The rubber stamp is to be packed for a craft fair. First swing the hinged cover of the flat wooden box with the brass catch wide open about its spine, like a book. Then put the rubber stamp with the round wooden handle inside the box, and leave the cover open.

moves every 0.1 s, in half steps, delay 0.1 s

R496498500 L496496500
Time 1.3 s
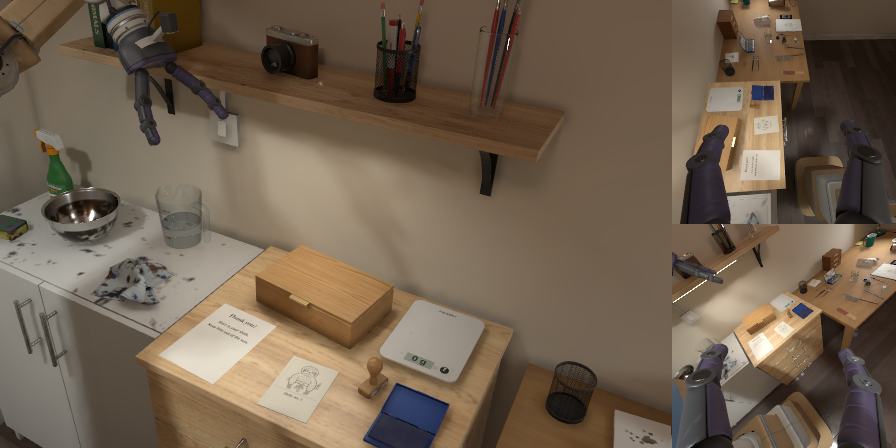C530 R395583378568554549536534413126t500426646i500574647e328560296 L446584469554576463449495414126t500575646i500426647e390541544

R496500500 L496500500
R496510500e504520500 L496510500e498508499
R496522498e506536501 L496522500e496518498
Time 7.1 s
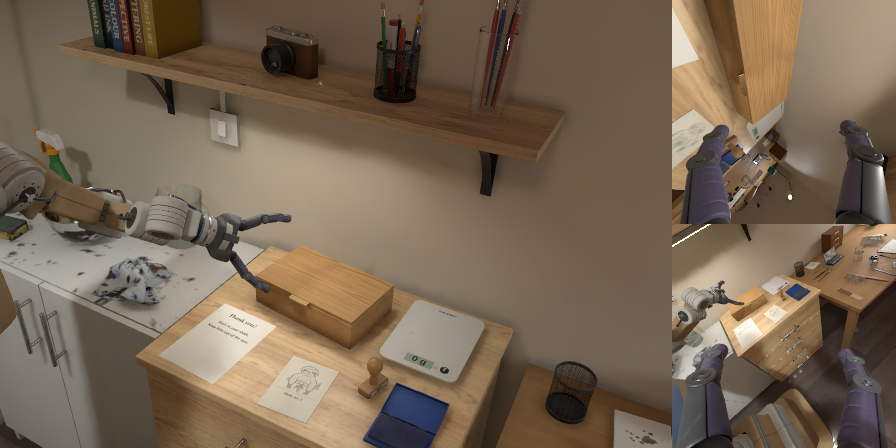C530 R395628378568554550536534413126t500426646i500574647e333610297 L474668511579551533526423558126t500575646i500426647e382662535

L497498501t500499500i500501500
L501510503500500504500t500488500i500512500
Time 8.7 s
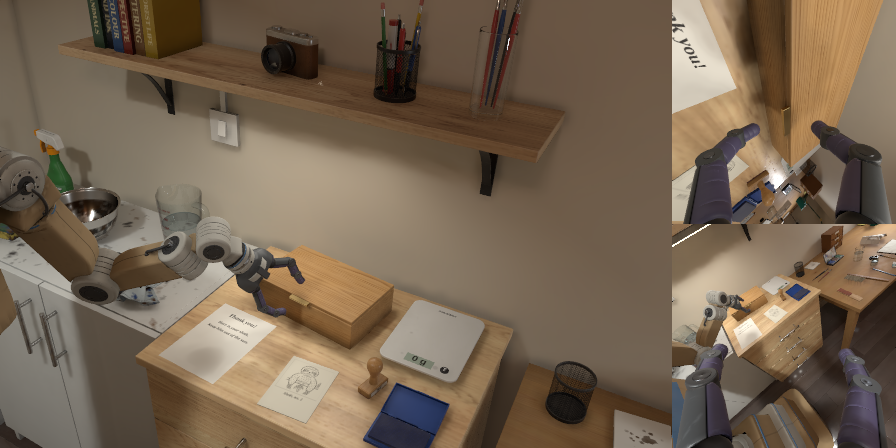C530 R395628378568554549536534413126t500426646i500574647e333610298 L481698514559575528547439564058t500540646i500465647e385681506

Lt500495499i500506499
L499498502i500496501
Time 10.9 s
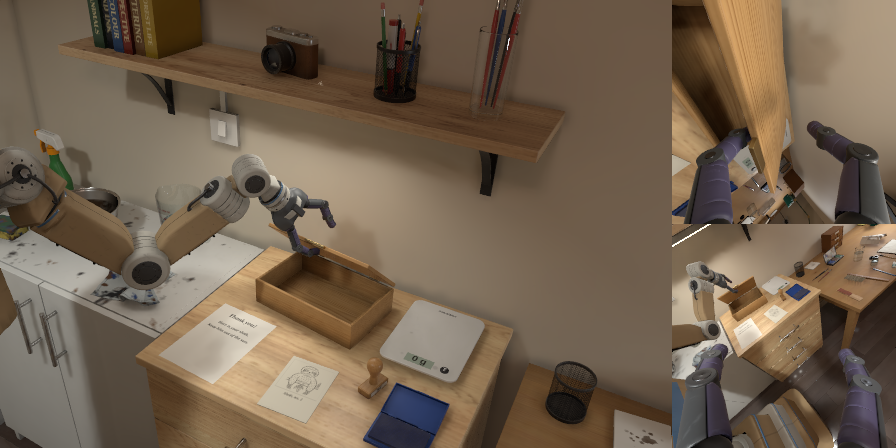C530 R395628378568554549536534413126t500426646i500574647e333610297 L500671539560575528547438563052t500535646i500467647e412666504

L540472560
L537482554504500497500
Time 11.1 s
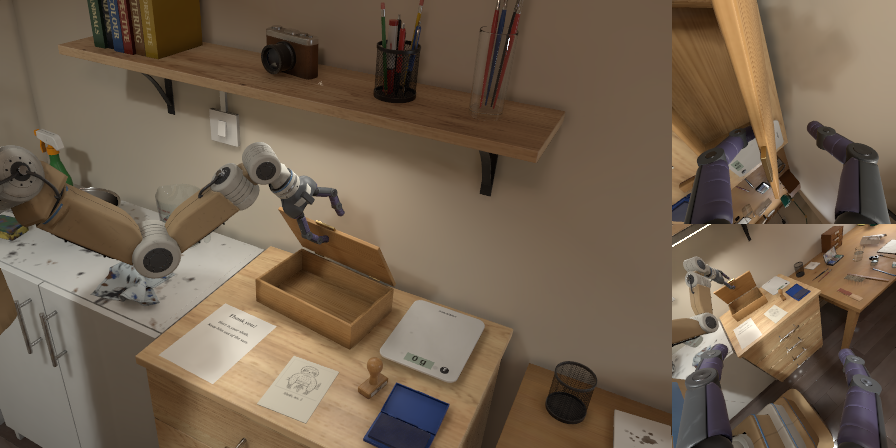C530 R395628378568554549536534413126t500426646i500574647e333610297 L505669545561574528547438562051t500535646i500467647e416661506

L532488547504500497500i500501500
L526490539502500496500i500499500e510466528
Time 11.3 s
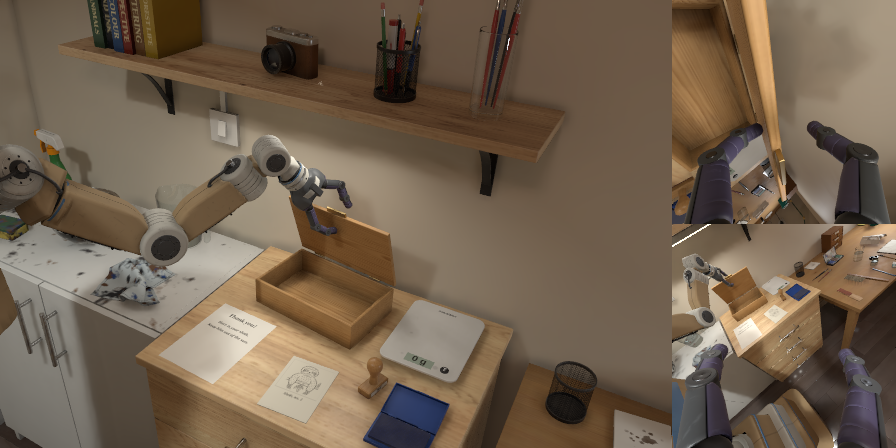C530 R395628378568554549536534413126t500426646i500574647e333610297 L509668551561574528547437562051t500535646i500468647e419656509

L520490534502500496500
L518490530502500496500
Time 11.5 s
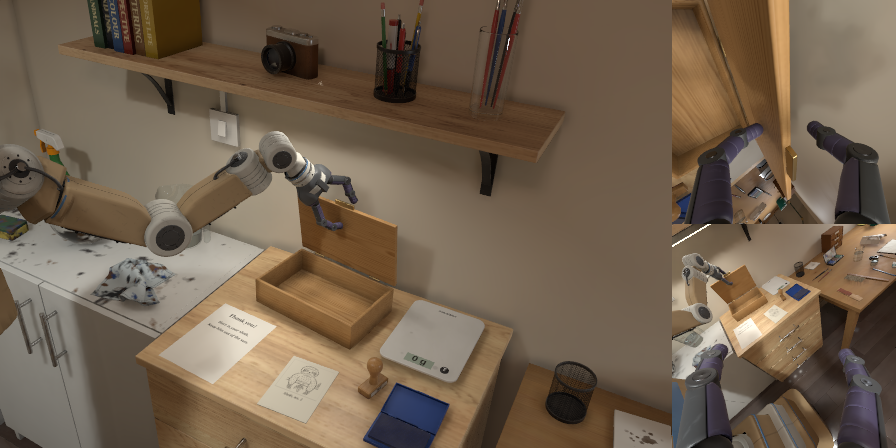C530 R395628378568554549536534413126t500426646i500574647e333610297 L512667554562573529547436561051t500535646i500467647e420653512

L516492525i500499500
L514494521i500499500
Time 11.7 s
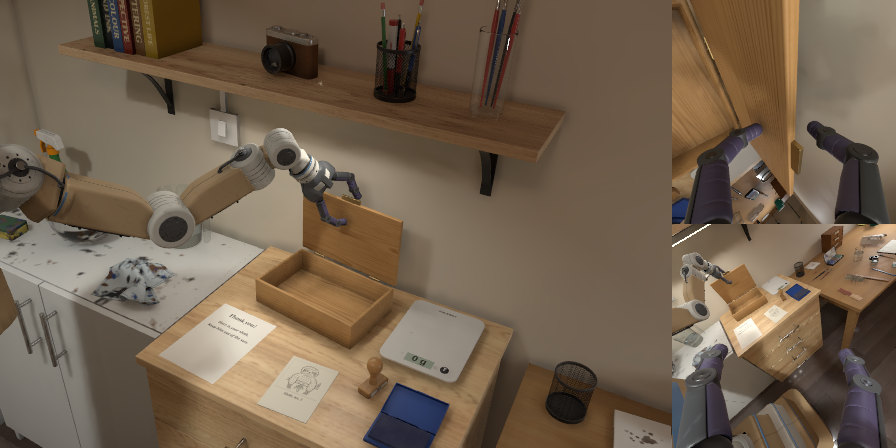C530 R395628378568554549536534413126t500426646i500574647e333610297 L514667557562573529546436561052t500535646i500467647e420651513

L511496517
L509496514
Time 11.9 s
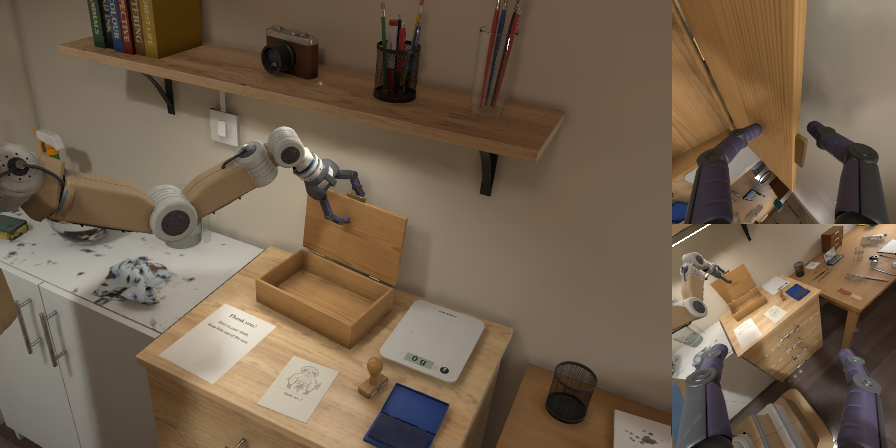C530 R395628378568554549536534413126t500426646i500574647e333610297 L516667560562572529546436561052t500535646i500466646e422647515

hold
L497496501
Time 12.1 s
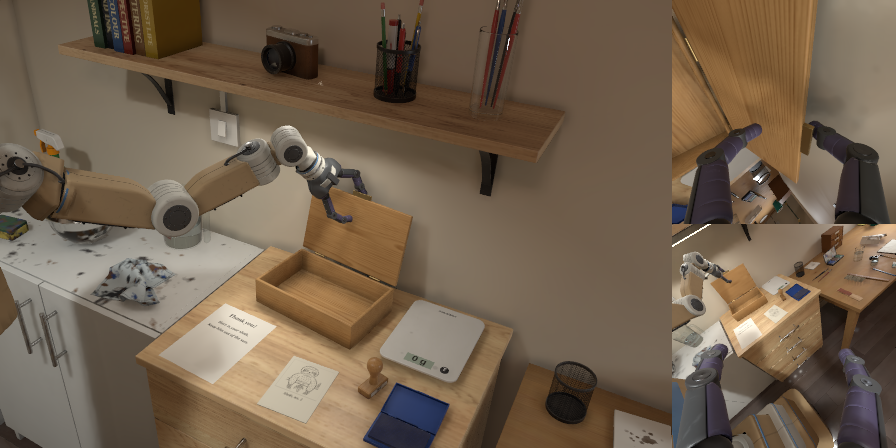C530 R395628378568554549536534413126t500426646i500574647e333610297 L516667560562573529546436561053t500536646i500466646e422646515

L496496500
hold
L496492498t500503500i500496500
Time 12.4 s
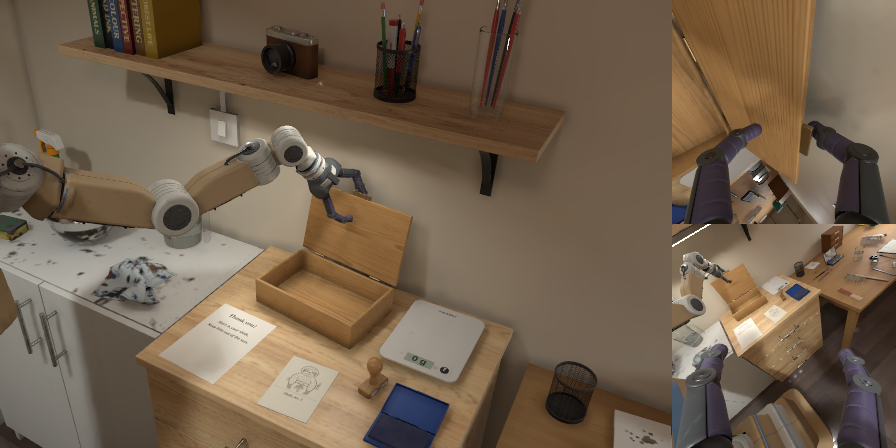C530 R395628378568554550536534413126t500426646i500574647e333610297 L516667561563572529546436561053t500535646i500466646e422646515

L496480498501500498500
L493466496502500496500
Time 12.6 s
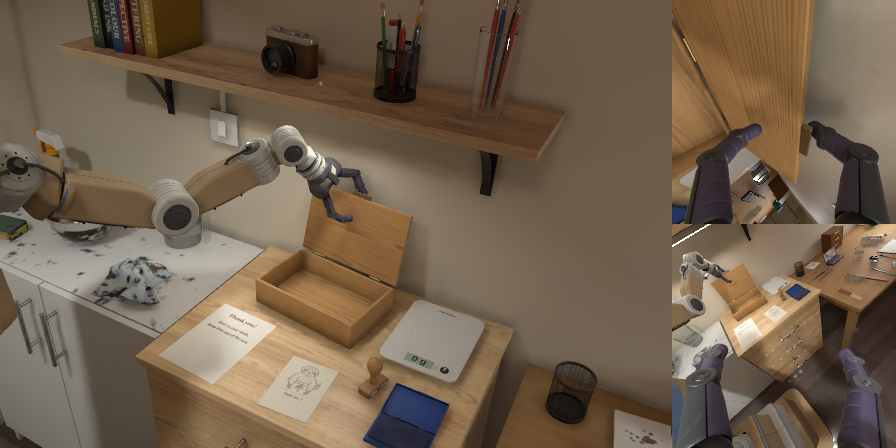C530 R395628378568554549536534413126t500426646i500574647e333610297 L517666561563572529546436561054t500536646i500466646e422646515

L482460479503502495500
L467462457502506496500
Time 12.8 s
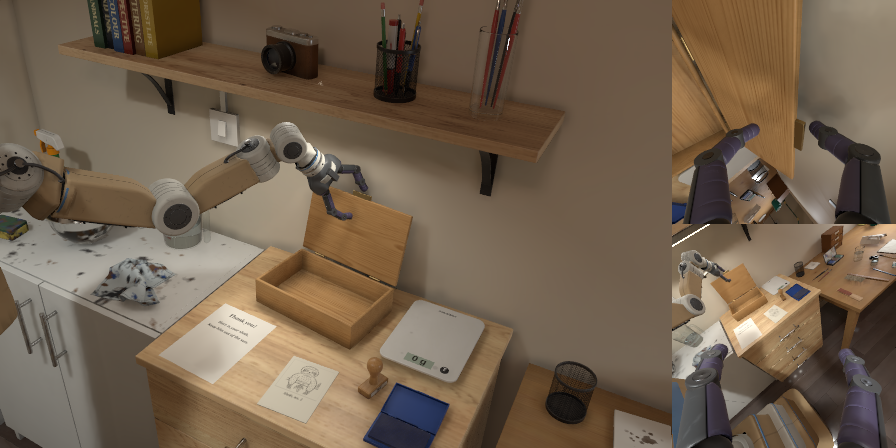C530 R395628378568554549536534413126t500426646i500574647e333610297 L516662560564571530545434560059t500538646i500463646e422647515

L455474432503510499500
L451490414503514499500
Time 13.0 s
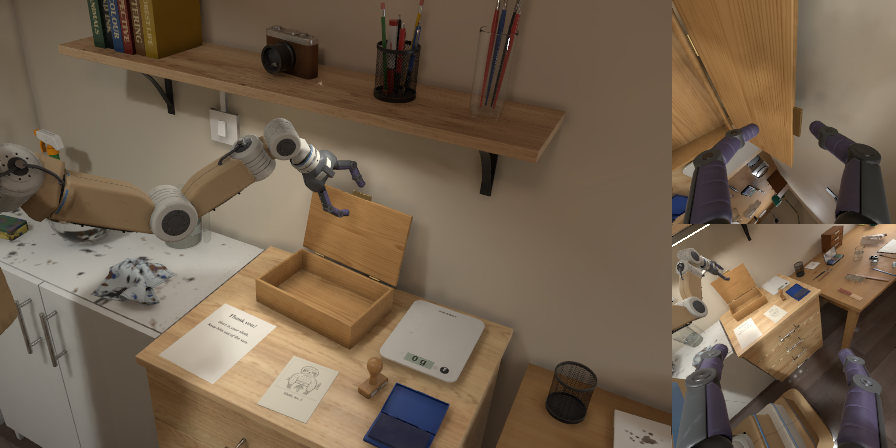C530 R395628378568554549536534413126t500426646i500574647e333610297 L513659556565570529545433559059t500538646i500463646e421650513

L458506405502516501500
L471514402503516504500
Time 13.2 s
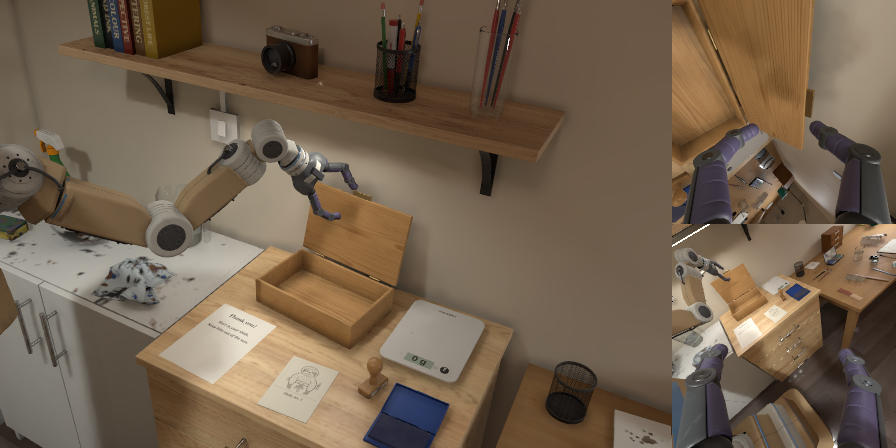C530 R395628378568554550536534413126t500426646i500574647e333610297 L507658545567569526548432555059t500538646i500462646e419659505

L487520398502516505500
L498526399500516504500
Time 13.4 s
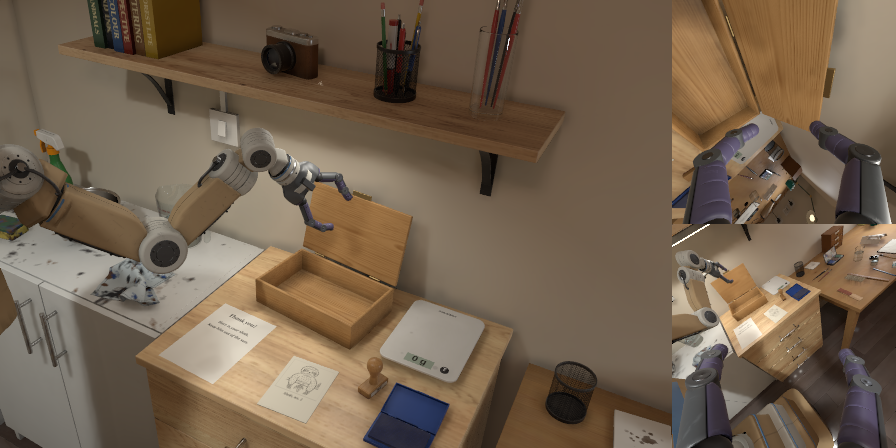C530 R395628378568554550536534413126t500426646i500574647e333610297 L505660534568570523552432552059t500538646i500462646e417663500

L505530398499518506500
L509530400498518508500
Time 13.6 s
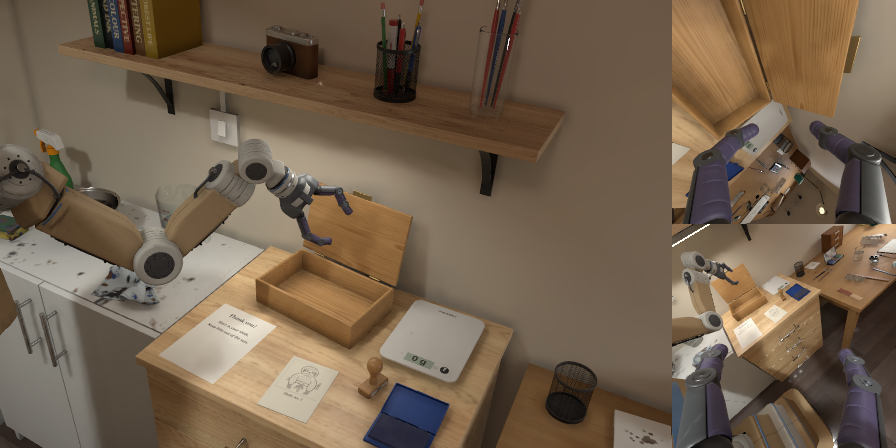C530 R395628378568554550536534413126t500426646i500574647e333610297 L505663526568570521555432549059t500538646i500462646e417664497

L512528402498516508500
L512530402497516510500
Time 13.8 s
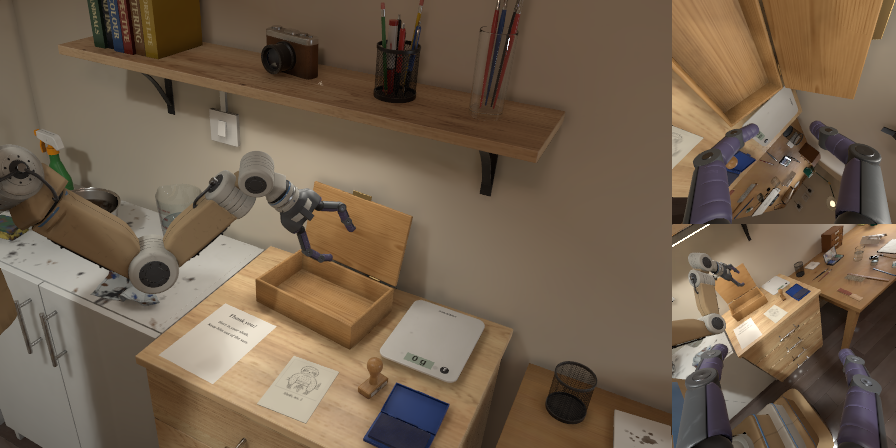C530 R395628378568554549536534413126t500426646i500574647e333610297 L506667516567572516560434546059t500538646i500462646e416666494

L511530404497518510500
L509530403496518512500
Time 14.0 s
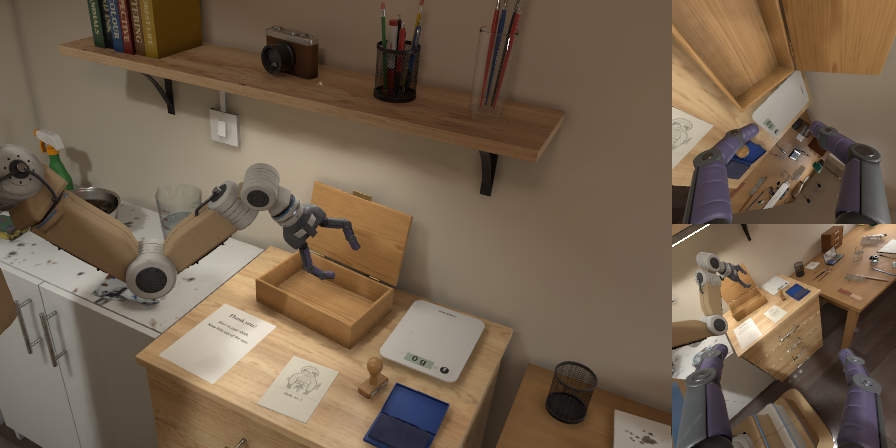C530 R395628378568554549536534413126t500426646i500574647e333610298 L508671503565576511566438542059t500538646i500462646e417666489

L510530401497516514500
L514530407499516515500
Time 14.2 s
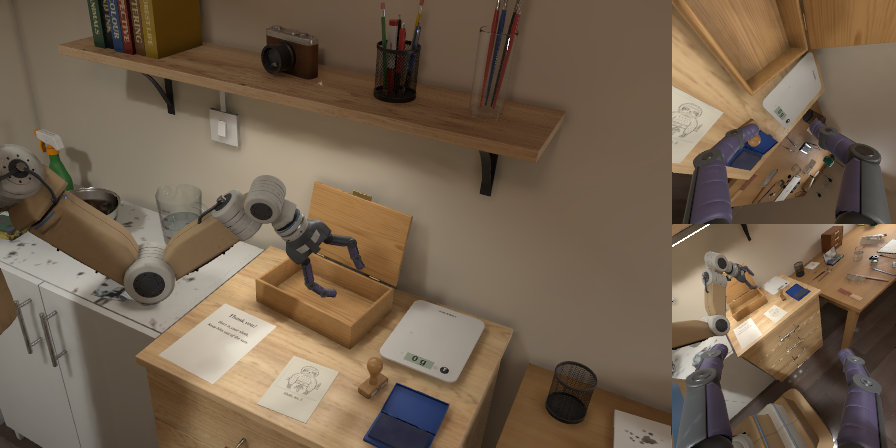C530 R395628378568554549536534413126t500426646i500574647e333610298 L510674494563578507570440539059t500538646i500462646e417666487

L517536414499516515500
L519544426497516514500
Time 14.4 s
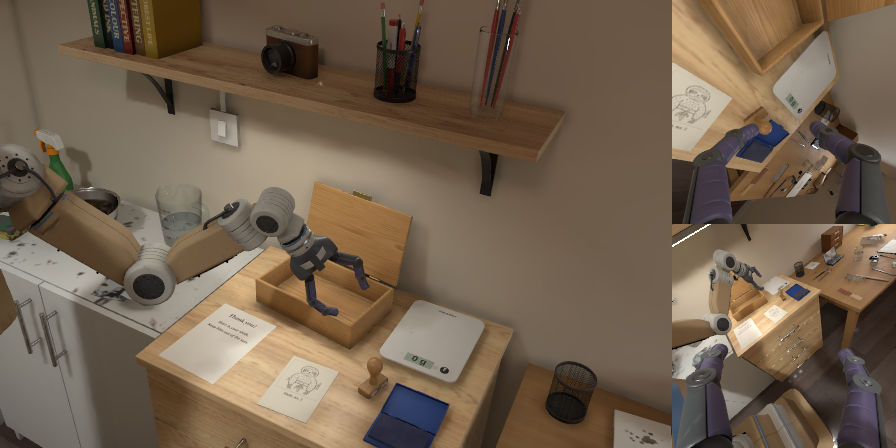C530 R395628378568554549536534413126t500426646i500574647e333610298 L512679482557582502577446534059t500538646i500462646e420663483

L521546448498514512500
L521542466499510511500e520474488
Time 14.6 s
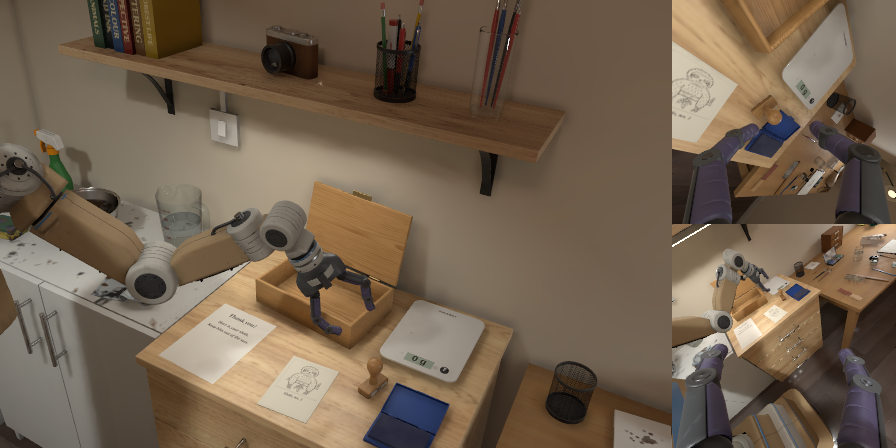C530 R395628378568554549536534413126t500426646i500574647e333610298 L514685474552585499582451530059t500538646i500462646e422660482

L518536483501506507500
L515530490500504504500
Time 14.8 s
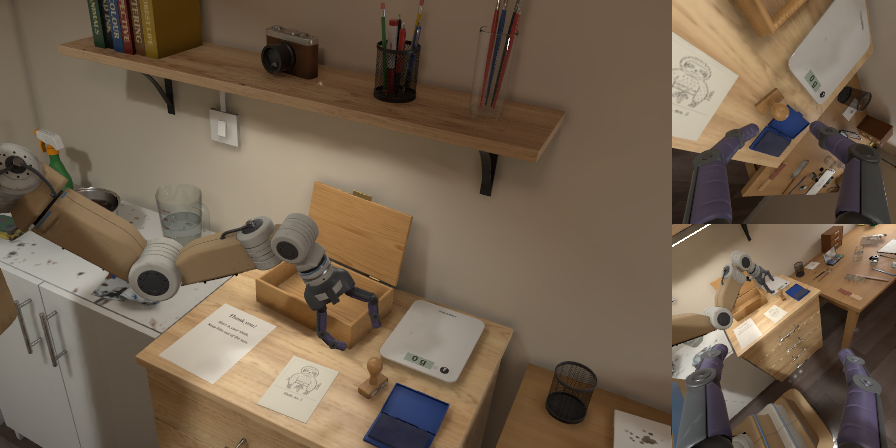C530 R395628378568554549536534413126t500426646i500574647e333610298 L517689471549587497584454527059t500538646i500462646e424657481

L509518496499502502500
L505512498
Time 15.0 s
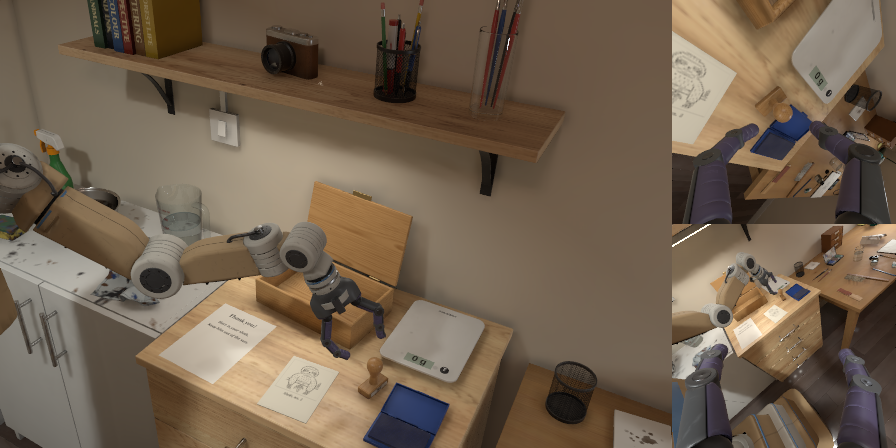C530 R395628378568554549536534413126t500426646i500574647e333610298 L518692470547588497585455526059t500538646i500462646e425656481

hold
hold
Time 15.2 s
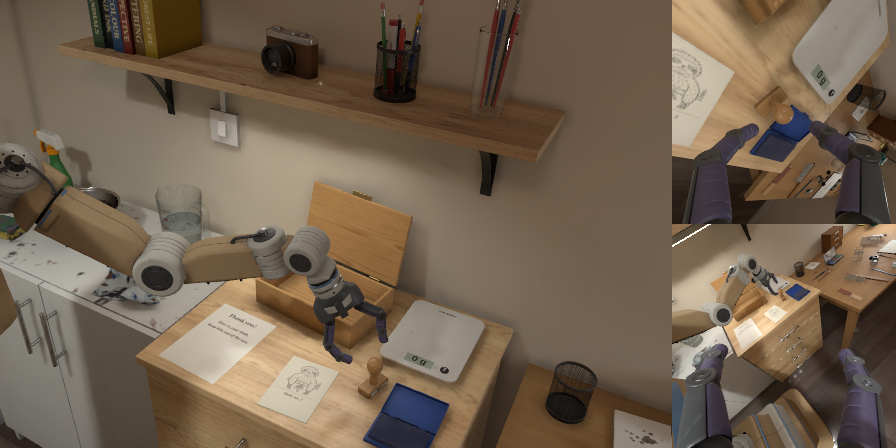C530 R395628378568554549536534413126t500426646i500574647e333610298 L519694470547588497586455526059t500538646i500462646e426655481

hold
hold
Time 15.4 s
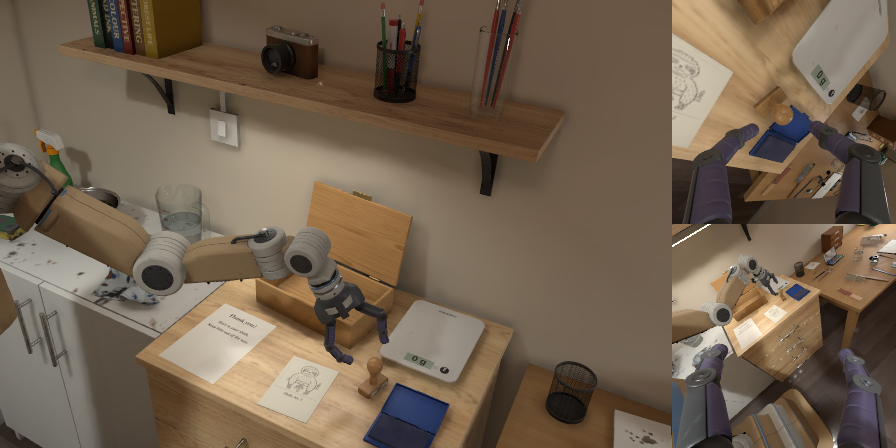C530 R395628378568554550536534413126t500426646i500574647e333610298 L519694470547588497585455526059t500538646i500462646e426656481

L505514498t500495500i500505500
L515530497
